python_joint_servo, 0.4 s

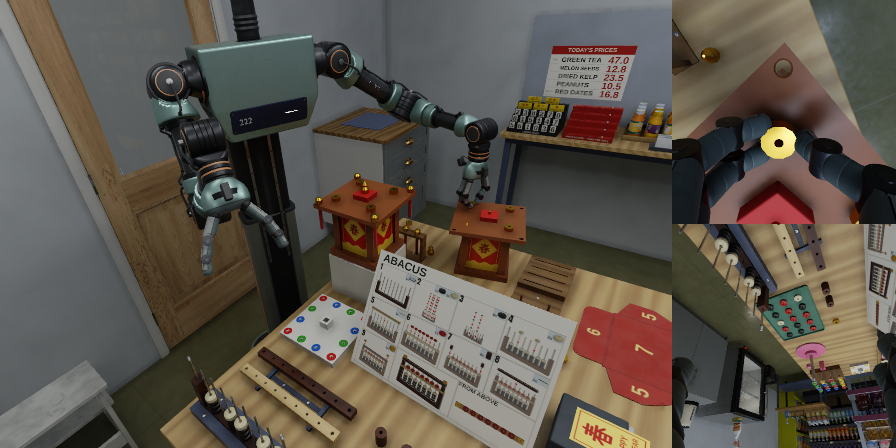R joints 19 0 126 0 -111 -90, 541 -239 398, 56 0 -83, 0 100 0, 126, tips 0 -75 146, 12 74 147, -12 74 147. L joints -1 55 88 55 -88 -100, 415 535 198, 0 0 -100, 14 99 0, 15, tips 0 15 145, 12 -17 146, -12 -17 146. Torso joints 935. Base. Camera 1142 -350 795, -76 39 -52, 50 86 -8
right.servo_j([0.328, 0.007, 2.208, 0.006, -1.934, -1.566])
right.gripper.move(0.126)
right.move_thumb(0.000, -0.075, 0.146)
right.move_index(0.012, 0.074, 0.147)
right.move_middle(-0.012, 0.074, 0.147)
left.servo_j([-0.016, 0.965, 1.539, 0.965, -1.532, -1.742])
left.gripper.move(0.015)
left.move_thumb(0.000, 0.015, 0.145)
left.move_index(0.012, -0.017, 0.146)
left.move_middle(-0.012, -0.017, 0.146)
torso.move(0.935)
base.move(0.000, 0.000, 0.000)

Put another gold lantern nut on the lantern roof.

right.servo_j([0.328, 0.005, 2.209, 0.003, -1.935, -1.568])
left.servo_j([0.000, 0.952, 1.529, 0.954, -1.545, -2.677])
left.gripper.move(0.000)
left.move_thumb(0.000, 0.012, 0.144)
left.move_index(0.012, -0.015, 0.145)
left.move_middle(-0.012, -0.015, 0.145)
